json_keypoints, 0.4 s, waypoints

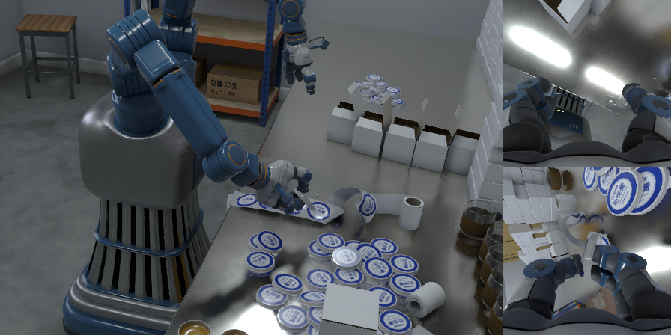R 524 -395 112, 67 53 -52, -43 -30 -85, 5, tips 0 -14 109, 14 12 114, -14 14 110. L 449 49 209, 23 4 -97, 52 -85 8, 90, tips 0 57 116, 15 -55 117, -15 -56 118. Camera 639 -1519 803, -17 85 -49, 97 23 6
{"right": {"points": [443.8, -458.6, 174.6, 529.2, -390.9, 123.0, 518.7, -398.2, 101.9], "thumb": [0.0, -14.2, 108.8], "index": [14.1, 11.6, 113.7], "middle": [-14.2, 14.5, 110.3]}, "left": {"points": [421.6, 43.6, 326.0, 477.1, 1.8, 213.8, 420.3, 95.5, 204.6], "thumb": [0.0, 57.1, 115.8], "index": [15.0, -55.4, 117.3], "middle": [-15.4, -55.6, 117.7]}}

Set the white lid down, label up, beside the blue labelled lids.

{"right": {"points": [456.1, -510.8, 165.8, 547.4, -460.0, 105.9, 537.4, -465.4, 89.4], "thumb": [0.0, -9.7, 105.9], "index": [14.9, 6.2, 110.5], "middle": [-15.2, 10.9, 108.3]}, "left": {"points": [387.7, 69.4, 336.1, 449.8, 29.4, 226.7, 416.1, 134.1, 224.7], "thumb": [0.0, 56.9, 116.3], "index": [15.0, -55.3, 117.9], "middle": [-15.4, -55.9, 117.7]}}
